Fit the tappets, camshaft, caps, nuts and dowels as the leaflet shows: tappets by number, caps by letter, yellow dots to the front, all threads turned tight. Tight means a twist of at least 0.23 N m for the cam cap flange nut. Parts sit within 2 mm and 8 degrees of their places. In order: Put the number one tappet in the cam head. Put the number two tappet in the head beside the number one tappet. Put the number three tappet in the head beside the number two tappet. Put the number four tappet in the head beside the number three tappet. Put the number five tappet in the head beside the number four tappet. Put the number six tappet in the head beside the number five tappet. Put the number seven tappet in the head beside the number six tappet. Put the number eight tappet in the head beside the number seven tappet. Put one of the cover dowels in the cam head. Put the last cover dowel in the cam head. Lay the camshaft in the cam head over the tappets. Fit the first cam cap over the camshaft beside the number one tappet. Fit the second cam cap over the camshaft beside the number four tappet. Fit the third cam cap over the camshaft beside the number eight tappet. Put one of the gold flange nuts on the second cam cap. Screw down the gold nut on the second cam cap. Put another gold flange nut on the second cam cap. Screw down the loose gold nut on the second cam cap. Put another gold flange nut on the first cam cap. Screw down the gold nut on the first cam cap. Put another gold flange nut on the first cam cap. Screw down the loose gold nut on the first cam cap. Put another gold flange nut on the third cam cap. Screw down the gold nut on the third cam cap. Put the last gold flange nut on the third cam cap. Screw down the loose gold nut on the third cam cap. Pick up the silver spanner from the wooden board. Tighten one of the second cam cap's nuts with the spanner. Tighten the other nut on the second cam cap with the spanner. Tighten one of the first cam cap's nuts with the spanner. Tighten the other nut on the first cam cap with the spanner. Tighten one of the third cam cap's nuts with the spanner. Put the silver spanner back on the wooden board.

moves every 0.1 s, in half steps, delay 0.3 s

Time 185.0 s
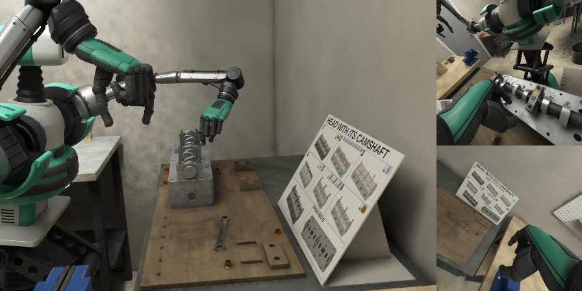C514 R461530420500600500600500507030t515516625i515578626m506544574r490540566l478539559e398543375 L490582577481598504540504592016t515476624i515434626m506457574r490460566l479461559e430534607

L516568556500462497500t500499500i500499500
L510564535500476497500t500499500i500497500
L505552516e495532506
L502536506
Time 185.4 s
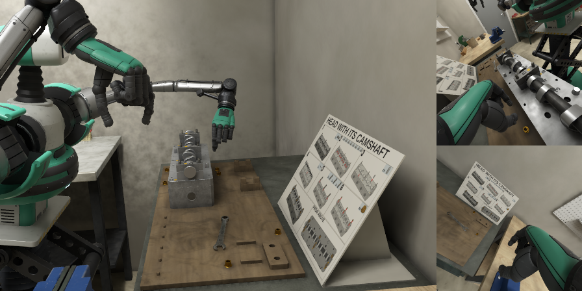C514 R461530420500600500600500507030t515516625i515578626m506544574r490540566l478539559e398543375 L495595594481598495500505600011t515473624i515437625m506456574r490460566l478461560e426542613

L500520500502500499500
hold
hold
hold
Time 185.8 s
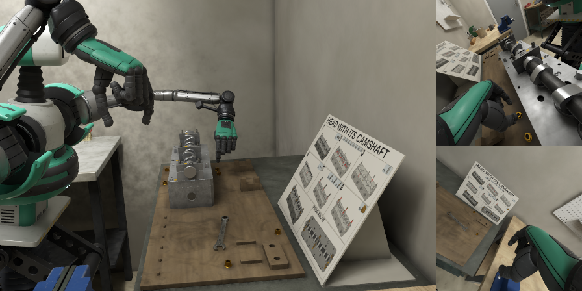C514 R461530420500600500600500507030t515516625i515578626m506544574r490540566l478539559e398543375 L496605598483598494494505600010t515471624i516436625m506457575r490460567l478461560e425547614

hold
L502514499500494500500
L500530497498488501500
L499540498498488501500
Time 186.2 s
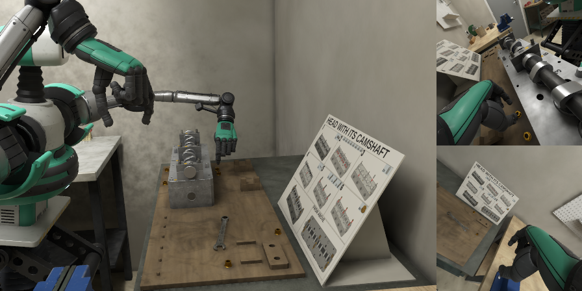C514 R461530420500600500600500507030t515516625i515578626m506544574r490540566l478539559e398543375 L496605598483598494493504600010t515471624i516436625m506457575r490460567l478461560e425547614

L500536500500490500500
L500530500
L499522498
L499516498499500498500
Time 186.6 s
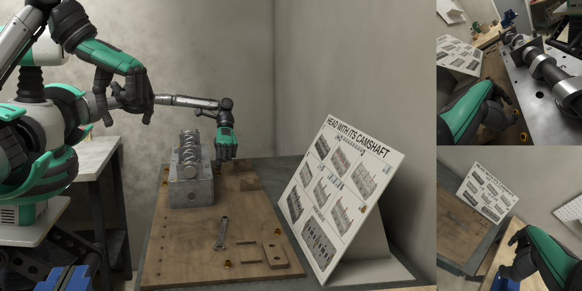C514 R461530420500600500600500507030t515516625i515578626m506544574r490540566l478539559e398543375 L496612597483598493486505599010t515471624i516436625m506457575r490460567l478461560e424550615

L500510500
hold
L500504500
hold
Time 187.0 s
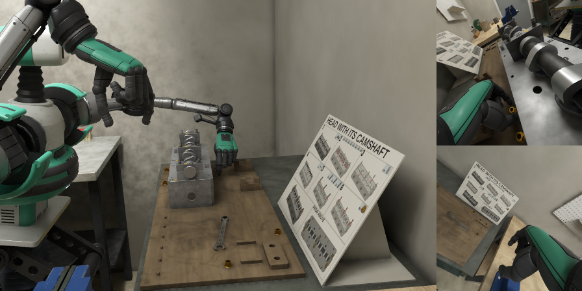C514 R461530420500600500600500507030t515516625i515578626m506544574r490540566l478539559e398543375 L496615597484598492485505599010t515471624i516436625m506457575r490460567l478461560e424551615

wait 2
L500502500t500496500i500503500
L500500500
Lt500495500i500503500
Lt499495500i500503501
Lt499495500i500503501
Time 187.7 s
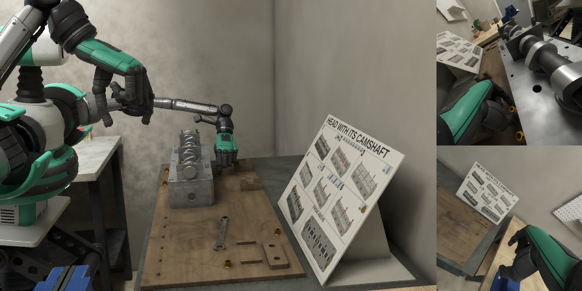C514 R461530420500600500600500507030t515516625i515578626m506544574r490540566l478539559e398543375 L496615597484598493485505599009t516470624i516437625m506457575r490460567l478461560e424551615

L499500498t499494500i500505500
Lt500493499i501507499
L500498500t501495498i501505498r500500499
L500484500t501490497i502509497m500500498r500500498l501500498
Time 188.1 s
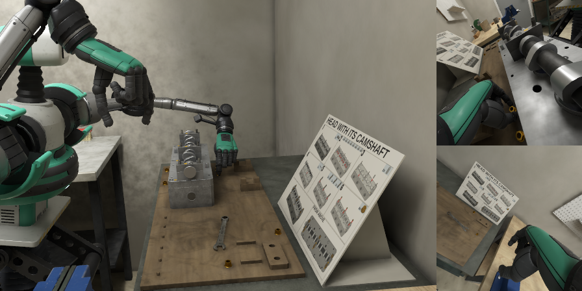C514 R461530420500600500600500507030t515516625i515578626m506544574r490540566l478539560e398543375 L496615597484598492485505599003t515466625i516440626m506457574r490460567l478461560e424551615

L500464500t501486495i502513495m500500497r500500497e497480502
L500434500t501487496i502512496m500500497r500500497l501500497
L499414498500498500500t501492498i501508498m500500497r500500497
L495404496500488500500t501494498i501507498m500500497r500500497l500500498
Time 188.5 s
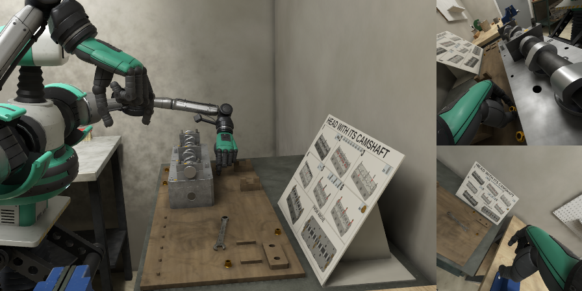C514 R461530420500600500600500507030t515516625i515578626m506544574r490540566l478539559e398543375 L496613597484598492485505599001t515465625i516442626m506456573r490460565l479461559e423550616

L491408492500476500500m500500497r500500497l500500498
L486424488501458502500m500500497l500500498e440474534
L484442482498444501500m500500497r500499498l500499498e424480539
L477458477498432501500
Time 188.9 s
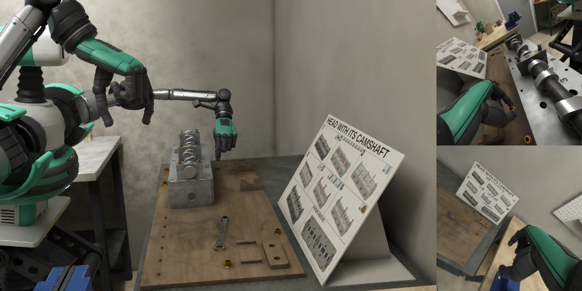C514 R461530420500600500600500507030t515516625i515578626m506544574r490540566l478539559e398543375 L495597597485598492480505598001t515465625i516442626m506456570r490460561l479460556e418544619

L475468474500424500500t501491498l500499499
L473472475500420500500t501490497i501509497m500499498r500499498l500499499
L474472472500420500500t501489497i501510497l500499498
L472472471498420501500t502488496i502512496m500499498
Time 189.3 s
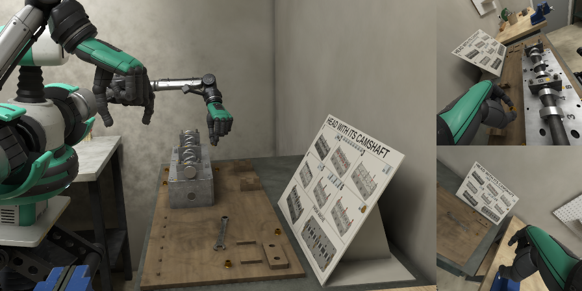C514 R461530420500600500600500507030t515516625i515578626m506544574r490540566l478539559e398543375 L492585593488598486443505582002t515466625i516442626m506456566r490459559l479459554e401542627

L474472470500420500500t501487496i502513496m500500498r499499498
L475474471500420500500t501486495i502513495l500500499
L477476470499420498500
L476482473499422498500
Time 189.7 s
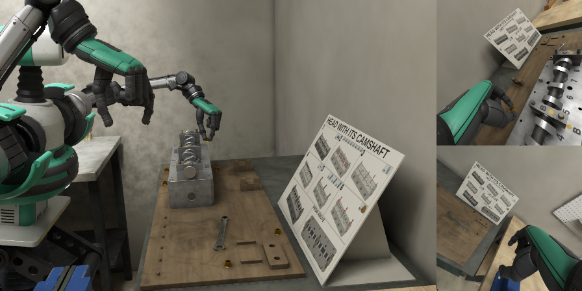C514 R461530420500600500600500507030t515516625i515578626m506544574r490540566l478539559e398543375 L487580587497598482408505539002t515465624i516442626m506455564r490458557l478458552e386547630

L478488474500426500500r500499500
L483496478500438500500
L488504481500452500500
L491510489500470503500
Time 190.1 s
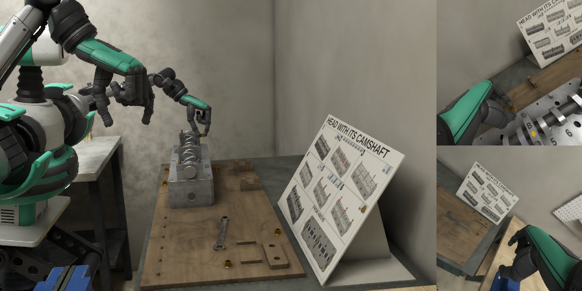C514 R461530420500600500600500507030t515516625i515578626m506544574r490540566l478539559e398543375 L482575581508598483401506485001t515465624i516442626m506455563r490458556l478458551e383547630

L496510495500484503500t501489497i502511496
Lt501493498i501508498
Lt501494498i501506498m500500501r500500501l501500501
L497502500r500501501
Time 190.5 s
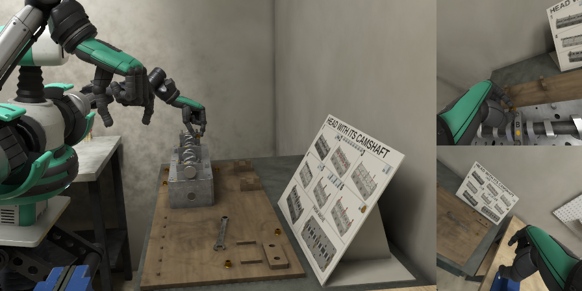C514 R461530420500600500600500507030t515516625i515578626m506544574r490540566l478539559e398543375 L480576578513598486410505457001t515465624i516442626m506455563r490457556l478458551e387545630

Lm500500502r500501502l501501502
L500500500
hold
hold
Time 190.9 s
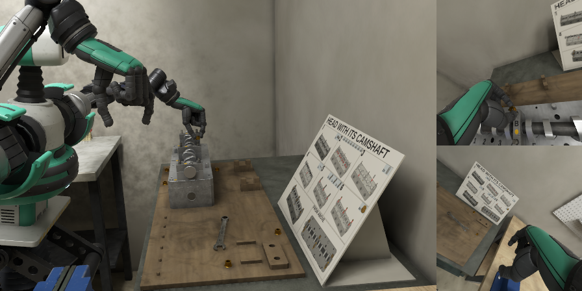C514 R461530420500600500600500507030t515516625i515578626m506544574r490540566l478539559e398543375 L479577578512598486410505456002t515465624i516442626m507455564r490458558l479459552e387545630

hold
L500502500
L500504500
L500506500
L500504500500498500500
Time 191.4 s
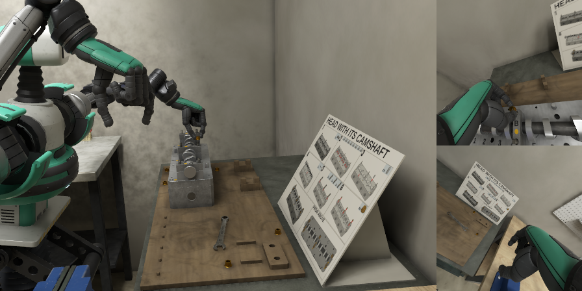C514 R461530420500600500600500507030t515516625i515578626m506544574r490540566l478539559e398543375 L480577578512598486410505456002t515465624i516442626m507455565r490458558l479459553e388545630

L500504500500496500500
L500502500500494500500
L500502500500502500500
L500502500500510500500
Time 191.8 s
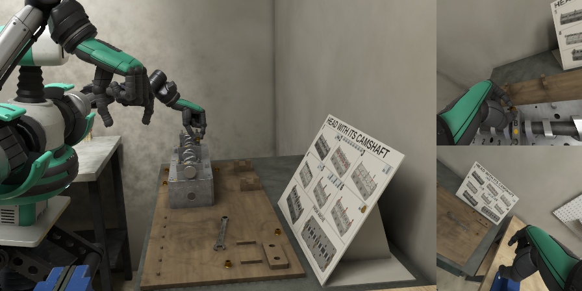C514 R461530420500600500600500507030t515516625i515578626m506544574r490540566l478539559e398543375 L480578578512598486411505455002t515465624i516442626m507455565r490458558l479459553e388545630

L498506501500506500500
L498506501500498500500
hold
hold
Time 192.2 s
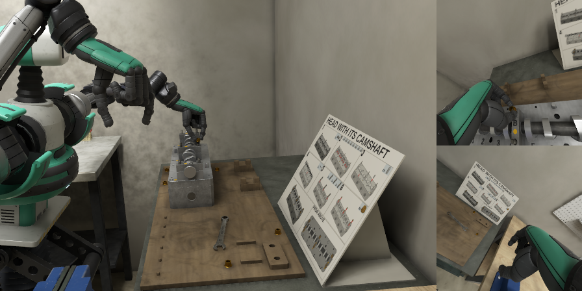C514 R461530420500600500600500507030t515516625i515578626m506544574r490540566l478539559e398543375 L480579578512598486410505457002t515465624i516442626m507455565r490458558l479459553e387546630

L502500499
hold
L500500500
L500502500
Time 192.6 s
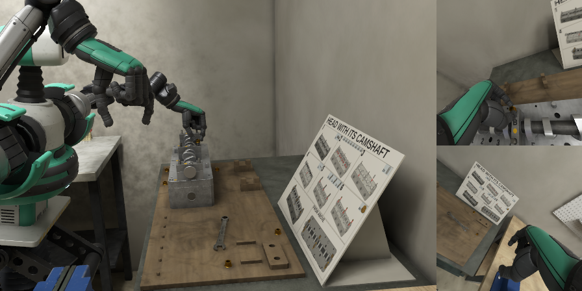C514 R461530420500600500600500507030t515516625i515578626m506544574r490540566l478539559e398543375 L480579578512598486410505456002t515465624i516442626m507455565r490458558l479459553e387546630

L500506500
L500508500
L500506500500506500500
L500504500500542500500
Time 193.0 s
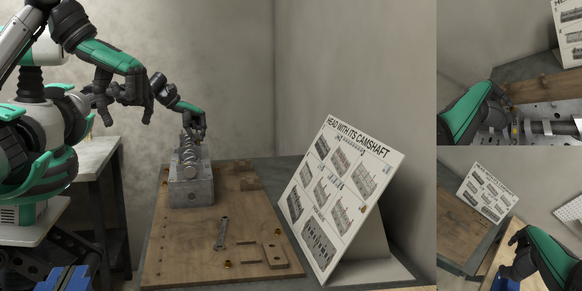C514 R461530420500600500600500507030t515516625i515578626m506544574r490540566l478539559e398543375 L480580578512598486410505456002t515465624i516442626m507455565r490458558l479459553e388546630

L501502502500582500500
L501500502500604500500t501492498i501507498m500501501
L503500500499608498500t500491498i501509497
L504500499499606498500t500490498i502511497m500500499r500500499l500499499
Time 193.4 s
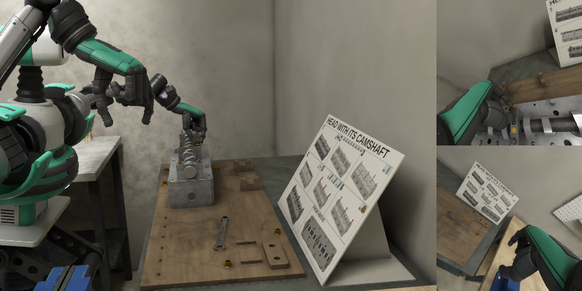C514 R461530420500600500600500507030t515516625i515578626m506544574r490540566l478539559e398543375 L480581578509598485404505473002t516466624i516442625m507455565r490458558l479459553e383549631

L504500499497606500500t500489497i502512496m500499498r500499498
L503500498497584500500t500487496i502513496m500499498l500499498
L502500499499546498500t500486495i502514495
Lm500500499r500500499
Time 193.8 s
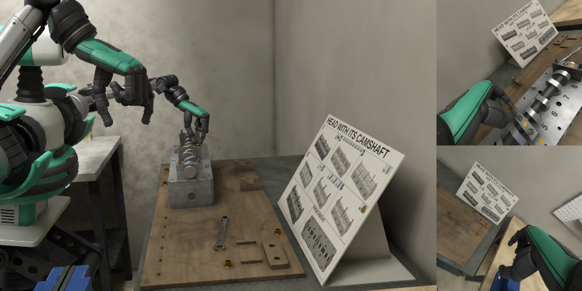C514 R461530420500600500600500507030t515516625i515578626m506544574r490540566l478539559e398543375 L480581578495598483415505553001t516465625i516442626m507456565r490458558l478459552e386548630

Li502512495
Lt500488496i502511496m500500499
Lt499492498i501507498
Lt499494498i501506498m500500501r500500501l500500501
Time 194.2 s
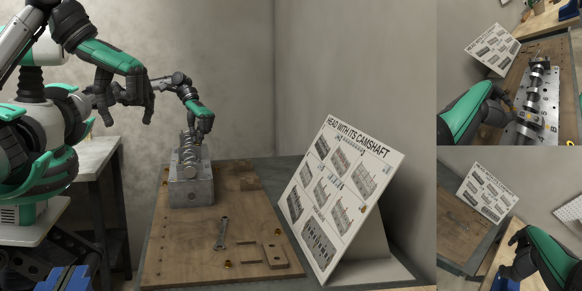C514 R461530420500600500600500507030t515516625i515578626m506544574r490540566l478539559e398543375 L480581578492598484427506569001t516465625i516443626m507455563r490457556l478458551e389547630

Lt499493498m500500502l501501502
L502502499i501506498r500501502
Lm500501502
hold
Lt500491497i501507498
L500500500500494500500t500493498i501506498
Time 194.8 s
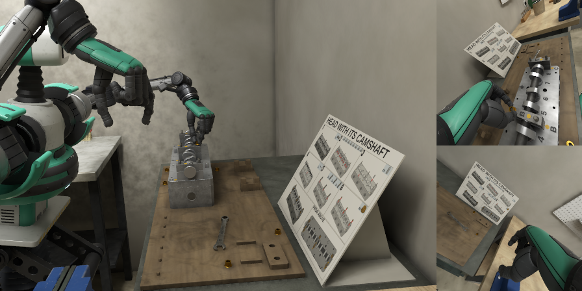C514 R461530420500600500600500507030t515516625i515578626m506544574r490540566l478539559e398543375 L480581578492598484427506568002t516466625i516442625m507455565r490458558l479459553e389547630

L498500501502460499500t500498499i500502499
L497498502504422499500t500501500i500499500
L494498499506402498500t500501500i500498500
L496498498509396498500t500502500i500498500
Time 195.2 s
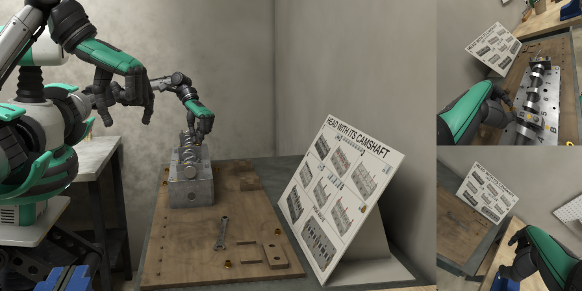C514 R461530420500600500600500507030t515516625i515578626m506544574r490540566l478539559e398543375 L480581578495599484416505555003t515467624i516442625m507456566r490458558l479459553e387547630

L498498497509394498500t501503500i500498500
Re500502500 L500498497509390498500t500503500e552470495
L500498497508386501500
L502496499508382504500r500500501l500500501
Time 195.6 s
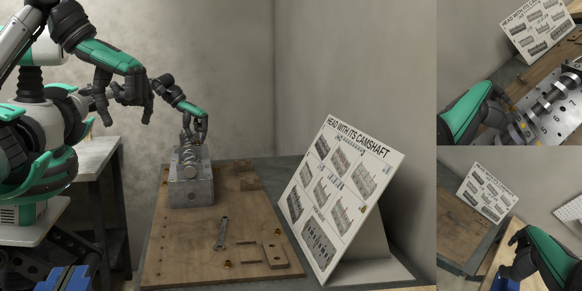C514 R461530420500600500600500507030t515516625i515578626m506544574r490540566l478539559e398543375 L479581578505599488400504496006t515469624i516438626m507456566r490458558l479459553e383548631

L500500497508380507500t500499500m500500502r500502503l500500503e633430453
L502500496507380509500m500499504r500502504
L502500496506380511500i500499500m500500504r500502503l500500503e618422421
L499500496504380512500i499499500m499499504r500500502e597412410
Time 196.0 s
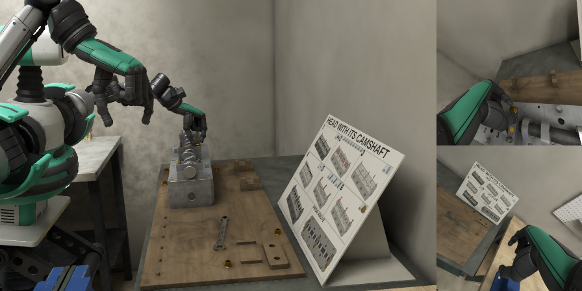C514 R461530420500600500600500507030t515516625i515578626m506544574r490540566l478539559e398543375 L480581578509600498434504425008t515470625i516438626m507456566r490459560l478459554e403538625

L499496498505396509500m499500502r500500502l500500502e565412414
L497496500502438506500m500500502r500500502
L498496501m500500502r500500502
Lm500500502l500501501
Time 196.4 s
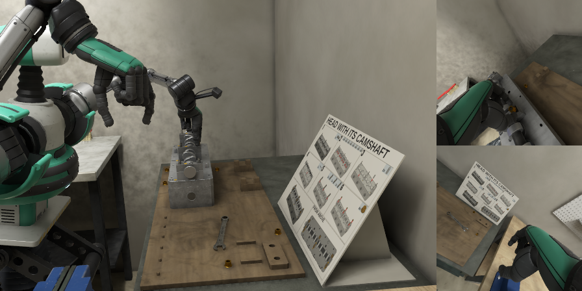C514 R461530420500600500600500507030t515516625i515578626m506544574r490540566l478539559e398543375 L480581578501600504507504400008t515469625i515437626m506455571r490460563l478459557e422522609

Lr500499501
Lm500501501
Lt499498500i500503500l501501501
Lt500495500i501506500
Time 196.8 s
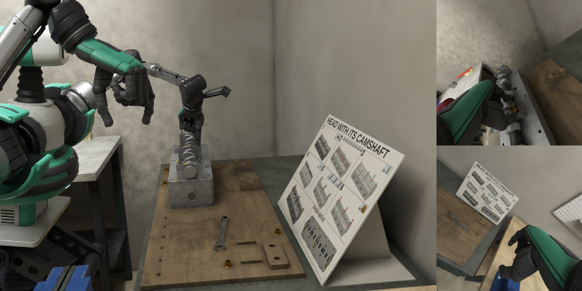C514 R461530420500600500600500507030t515516625i515578626m506544574r490540566l478539559e398543375 L479581578500600505517505402008t515469625i515437626m506456573r490460565l478460559e423520607

L500502500t500495500i501506500
Lt500495500i500501500
L500502500500502500500t500496499i501505498
L500502500500536500500t501492497i501510496m500500498r500500498l500500498e481498515
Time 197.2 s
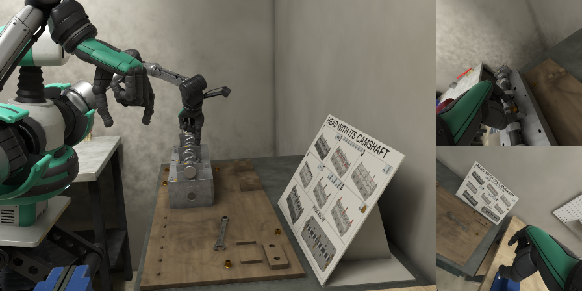C514 R461530420500600500600500507030t515516625i515578626m506544574r490540566l478539559e398543375 L479581578499600505517505402003t515467625i516440626m506457574r490460566l479461560e423520607

L500502500500580500500t502487495i503515495m500500497r500500497
L498500501500608500500i502514495m500500497l501500497e427516559
L497500502500616500500m500500497r500500497
L498500501500618500500m500500497r500500497l501499497
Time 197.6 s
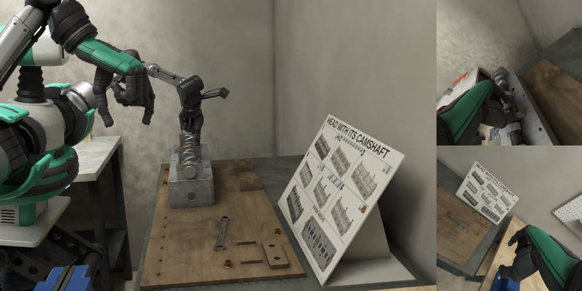C514 R461530420500600500600500507030t515516625i515578626m506544574r490540566l478539560e398543375 L480582578500600505491505400001t515465624i516441625m506456572r490460564l479461558e419521611

L500500500500616500500m500500497r500500497
L500500500500616500500t499489496m500500497r500500497l500500498
L501500502499616498500m500500497r500500497l500500498
L500500503499614498500
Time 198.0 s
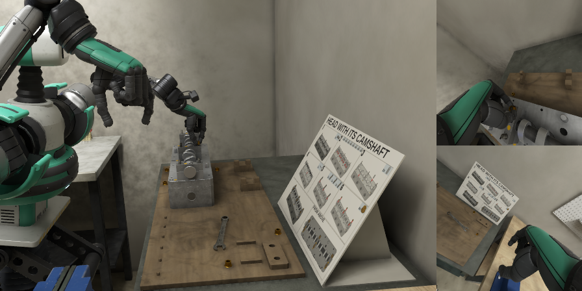C514 R461530420500600500600500507030t515516625i515578626m506544574r490540566l478539560e398543375 L480582578503600503422504438001t516465624i516442625m506456569r490460560l479460555e401531625

L500500503499610498500t500488496m500500497r499499498l500499498
L500500500499606498500
L500500500497606500500
L501500502498608501500i502512496m500499498r500499499l500499499
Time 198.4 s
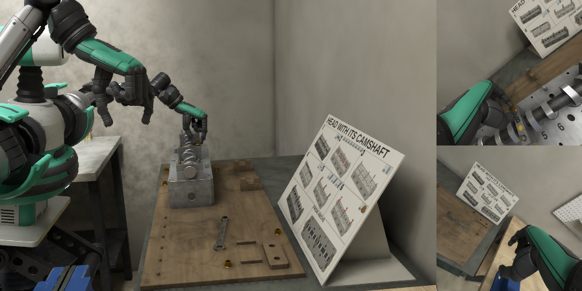C514 R461530420500600500600500507030t515516625i515578626m506544574r490540566l478539559e398543375 L480581578505600500401505513001t516465624i516442625m506456565r490460558l479460552e385547630

L501500502498610501500
L502500499498612501500
L502500499498614501500r500498499
L502500499498616501500e599454468
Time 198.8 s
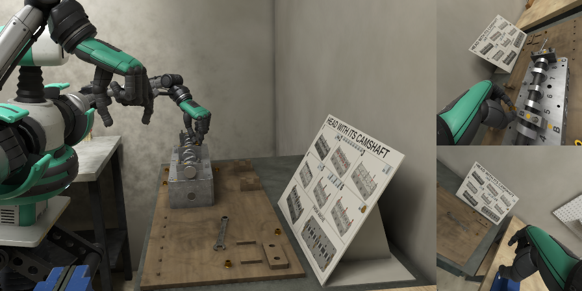C514 R461530420500600500600500507030t515516625i515578626m506544574r490540566l478539559e398543375 L480582578504600497436505576001t516465624i516442625m507455563r490458556l478459551e388545630

L500500497498618501500
L500498497500602503500
L500498497500560503500
hold
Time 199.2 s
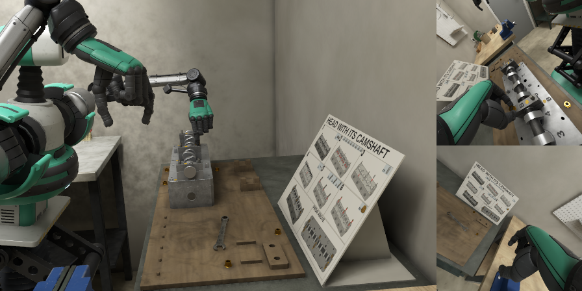C514 R461530420500600500600500507030t515516625i515578626m506544574r490540566l478539559e398543375 L480582578501600495510505599001t516465624i516442625m507455562r490457556l478459551e405537624

hold
L499498498501452502500t499490497i502511497
L499496498501402502500t500496499i501504499e411516539
L498496501500374500500t501500500i500499500
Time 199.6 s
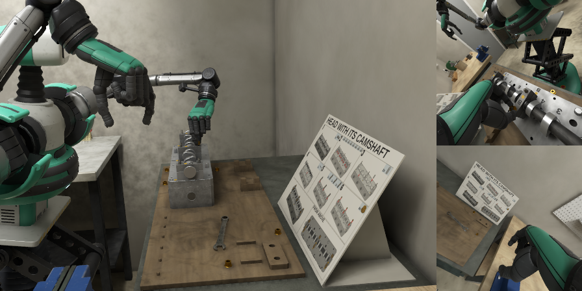C514 R461530420500600500600500507030t515516625i515578626m506544574r490540566l478539559e398543375 L480582578499600495535505593001t516465624i516442625m507455562r490457556l478459551e412536621

L498496501498374501500t501501500i500499500
L499498498497382500500t501501500i499498500
L499498498499390498500t500502500i499498500
L500498500502394499500i499499499
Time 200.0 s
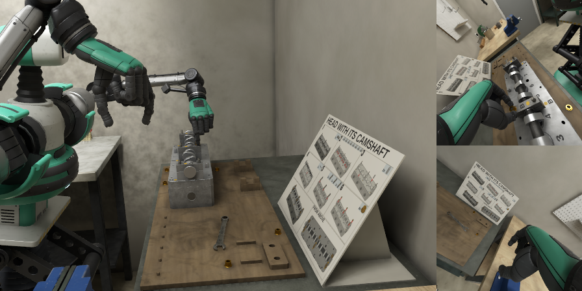C514 R461530420500600500600500507030t515516625i515578626m506544574r490540566l478539559e398543375 L480581578501600496461504592004t516467624i516440626m507455562r490457556l478459551e394541629

L500498500502394499500
L500498500502392499500i500498500m500500502r500501502l501502502
L500500500500390500500t499500500m500501507r500502506l500502505
L502500499500388500500m500501505r500502504l500501504e554452488
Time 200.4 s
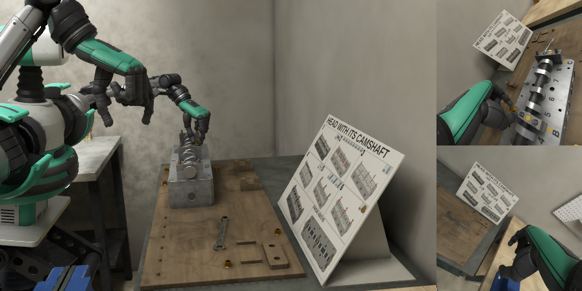C514 R461530420500600500600500507030t515516625i515578626m506544574r490540566l478539559e398543375 L480581578505600498405505532007t516469624i515439625m507455562r490457556l478459551e383548630

L502500499501384502500m500501507r500503504l500499504
L501498502504376502500m500500505r500502504l501500504e607410462
L500500500504372502500m500500505l501501504
L500500500504372502500e622424428
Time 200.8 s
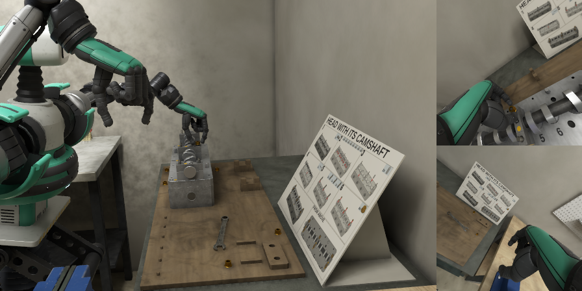C514 R461530420500600500600500507030t515516625i515578626m506544574r490540566l478539559e398543375 L480581578505600500406505465007t515469624i515437626m507457569r490460561l478460556e392540629

L499502498502372503500r500499501e611438421
L500500500502376503500r500499501e593444418
L500496500502416503500r500499501e557460440
L497496500502462503500r500500501
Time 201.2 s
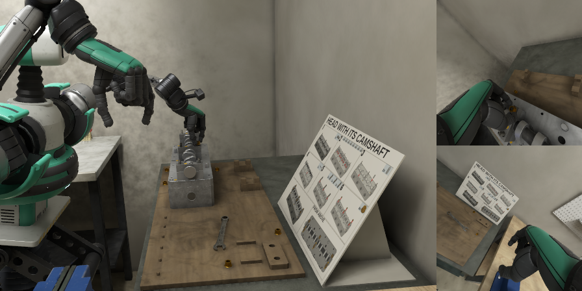C514 R461530420500600500600500507030t515516625i515578626m506544574r490540566l478539559e398543375 L480582578503600503468504405007t515469624i515437626m507457574r490461564l479461559e414525616

hold
hold
L500500500
hold
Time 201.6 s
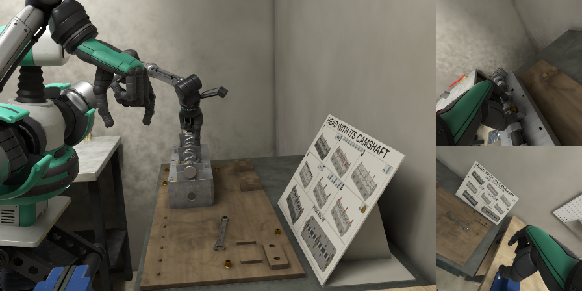C514 R461530420500600500600500507030t515516625i515578626m506544574r490540566l478539559e398543375 L479581578500600504506504400007t515469624i515437626m507457574r490460566l479461560e421520609

Lt499495500i500505500
L500500500
L500502500t500495500i501506500
Lt500499499i500502499
